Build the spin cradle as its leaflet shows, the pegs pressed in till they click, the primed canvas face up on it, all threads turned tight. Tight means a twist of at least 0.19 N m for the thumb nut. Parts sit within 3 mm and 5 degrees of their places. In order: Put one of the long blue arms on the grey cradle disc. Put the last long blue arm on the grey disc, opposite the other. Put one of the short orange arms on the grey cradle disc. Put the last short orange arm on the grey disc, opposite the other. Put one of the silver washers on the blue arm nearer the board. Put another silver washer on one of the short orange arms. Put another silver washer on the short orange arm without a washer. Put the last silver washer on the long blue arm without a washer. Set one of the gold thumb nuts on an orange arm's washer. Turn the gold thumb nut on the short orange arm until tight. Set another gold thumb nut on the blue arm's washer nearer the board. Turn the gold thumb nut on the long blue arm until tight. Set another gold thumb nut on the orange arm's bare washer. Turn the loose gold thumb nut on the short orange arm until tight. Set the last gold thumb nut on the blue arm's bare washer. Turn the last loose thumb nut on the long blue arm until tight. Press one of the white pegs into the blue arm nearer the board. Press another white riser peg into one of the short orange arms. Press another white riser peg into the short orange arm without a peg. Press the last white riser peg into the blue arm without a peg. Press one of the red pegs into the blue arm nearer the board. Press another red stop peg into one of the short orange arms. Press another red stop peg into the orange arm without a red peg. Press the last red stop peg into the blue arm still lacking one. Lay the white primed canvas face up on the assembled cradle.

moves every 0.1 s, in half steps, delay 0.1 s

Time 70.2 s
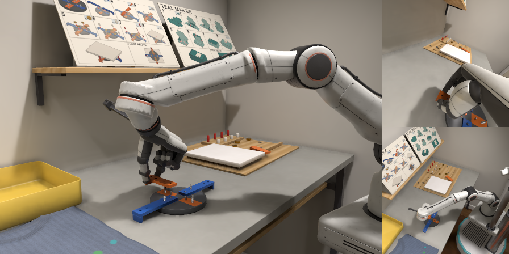C510 R473574468478596518560498580010t524545676i523589677m509564589r486561579l469559572e572496439

R504506500
R503508501
R503508501
R502508499
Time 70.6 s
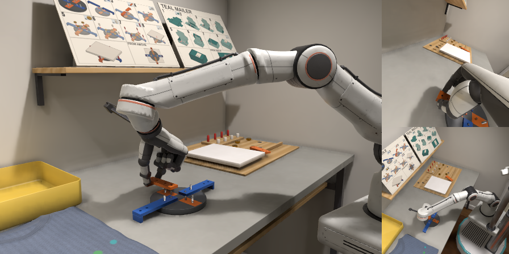C510 R473576468479596518560498580010t524545676i523589677m509564589r486561579l469559572e572496439

R502508499
R502508499
R503508501
R503508501
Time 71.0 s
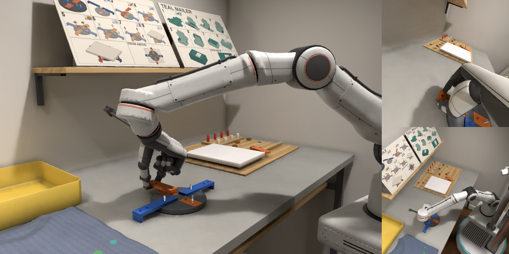C510 R473578468478596518560498580010t524545676i523589677m509564589r486561579l469559572e571497438

R503506501
R502508499
R502508499
R504506500
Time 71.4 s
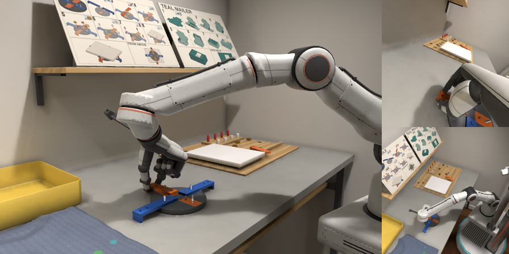C510 R473581468478596518560498580010t524545676i523589677m509564589r486561579l469559572e571498438

hold
hold
R503498501500500500500
Rt502539484
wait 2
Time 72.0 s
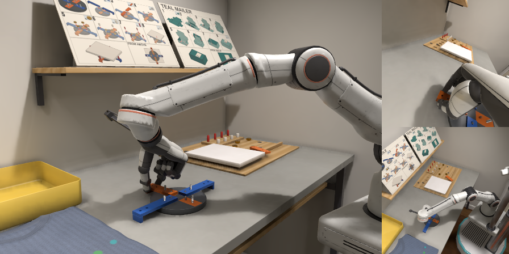C510 R473581468478596519560498580010t523545676i523589677m509564589r486561579l469559572e571497438

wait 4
Rt502537486i506462483
Rt501519495i503481494
Rt500499500i499500500r501500500l499500500
Ri499501500
Rt500499500i500502500
Rt500499500r499500500l501500500
hold
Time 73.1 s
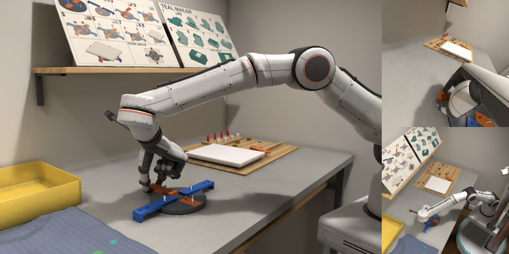C510 R473581468478596519560498580014t523542676i522591678m509564589r487561579l468559572e571497438

Rt499492500i499507500m500499504r499499502l501498503
R502500499t498491500i499508500m500498509r500496505l501497504
R502492499499500498500t499494500m500497510r500497509l501498508
R502476499t499498500i499501500m499500509r500499505l501500505
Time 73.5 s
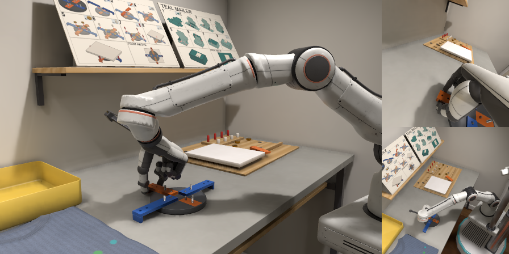C510 R473581468479596518560498580025t522534676i522599678m509562596r486558583l469557576e571497438

R503466501m499501507r500500503l501500503
R503464501m500500503r500500503l500500502
R500474500m500500503l500500502
R502488499r500500503l500500502
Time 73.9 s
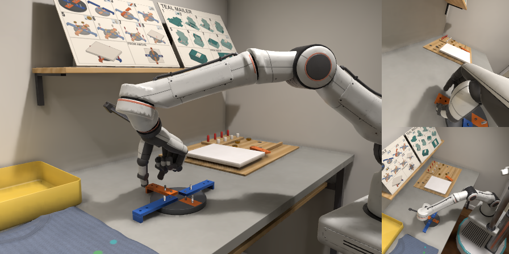C510 R473574468479596518560498580026t522533676i521599678m509561603r486557589l469556581e572496439

Rm500501502r500500503l501500502
Rr500500503l501500502
Rt500499500i500502500
R503488501l500499501
R503474501l500499501
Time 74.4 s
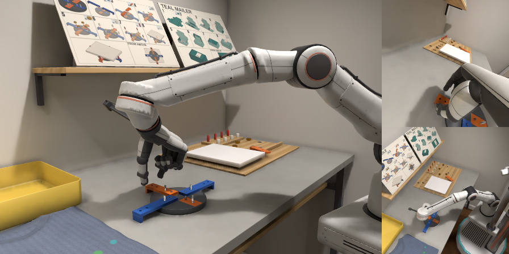C510 R473574468479596518560498580027t522533676i521601678m509562605r486557593l470556584e572496439

R510456511500494500500
R520442524500486500500
R534442544497474499500
R546456560496464497500
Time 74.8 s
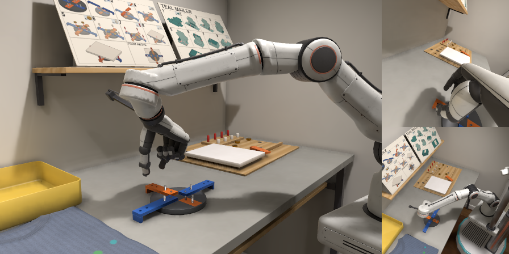C510 R475565471478596517556498583028t522532676i521601678m509562605r486557594l469555584e576491440

R557470573497458495500
R564474578499452494500
R566476582500448496500
R567476585500448496500
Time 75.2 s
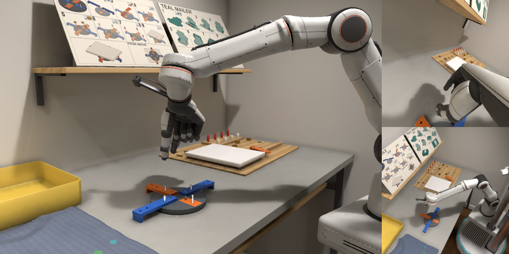C510 R486558485477597508526498596028t522532676i521601678m509562605r486557594l469555584e597473447

R568476587499448494500
R566476586499448494500
R565478584502448495500
R559484578503452496500
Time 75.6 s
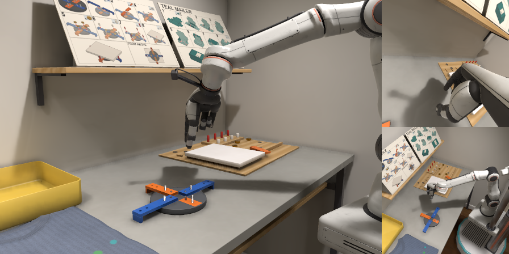C510 R500554504481598498485499599028t522532676i521601678m509562605r486557594l469555584e620464452

R557488573501456497500
R549490565501460497500
R543492557503466496500
R541494553504468498500
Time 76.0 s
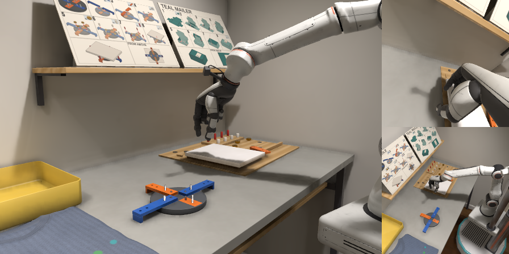C510 R514551520486599492449499586028t522532676i521601678m509562605r486557594l469555584e632462452

R540496552504468498500
R539498550504470498500
R538498551504470498500
R539500550501468497500
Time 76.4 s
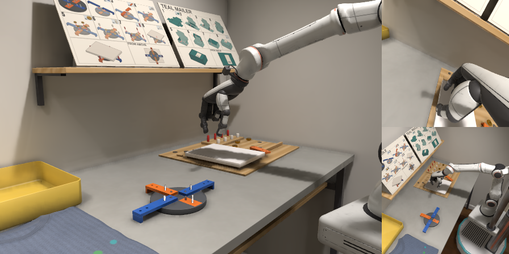C510 R522551532490599492430499571028t522532676i521601678m509562605r486557594l469555584e633462454

R540502552501466497500
R541502553504466498500
R542502555504466500500
R546506560504462498500
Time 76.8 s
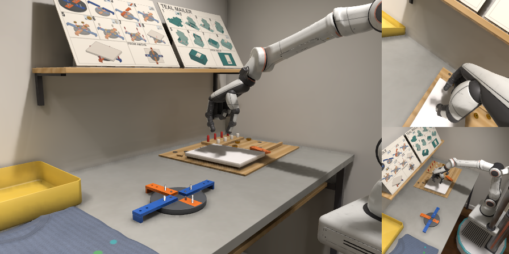C510 R531551543494599492414499551028t522532676i521601678m509562605r486557594l469555584e631463461

R552510566504458498500
R557514573504452498500
R562516579505448497500
R563520581506448499500
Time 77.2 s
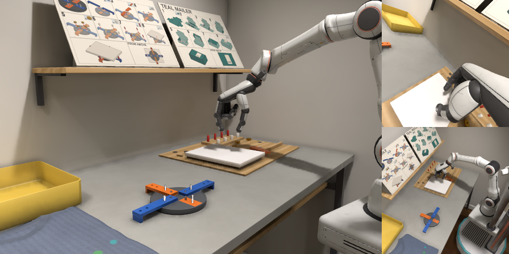C510 R543554558497600494402499520028t522532676i521601678m509562605r486557594l469555584e627468476

R566520582506446499500
R566520582504446500500
R566520582504446498500
R559532572504454498500
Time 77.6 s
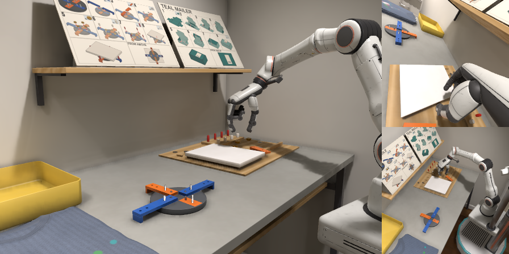C510 R557558577498600498402498478028t522532676i521601678m509562605r486557594l469555584e624480498

R546546554504464498500
R528550531504478498500
R511540513501490497500
R503522501
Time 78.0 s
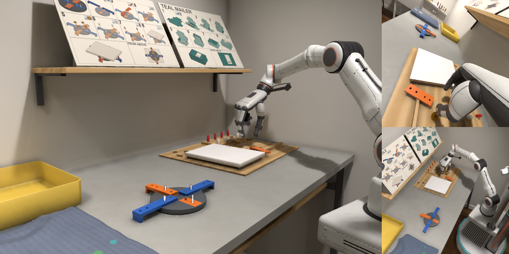C510 R565566587498600500410498457028t522532676i521601678m509562605r486557594l469555584e624488508

R499508498
hold
hold
R501498497
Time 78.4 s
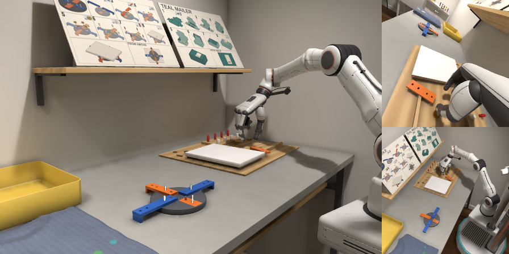C510 R566569588500600500410500456028t522532676i521601678m509562605r486557594l469555584e623490509

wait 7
R501500497
R498500496
hold
hold
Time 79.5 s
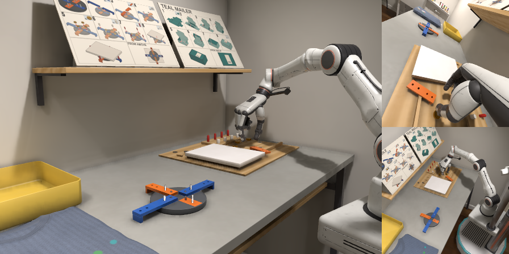C510 R565570587500600500410500456028t522532676i521601678m509562605r486557594l469555584e623490509

R504498498
R507502492
R511508486
R515514480
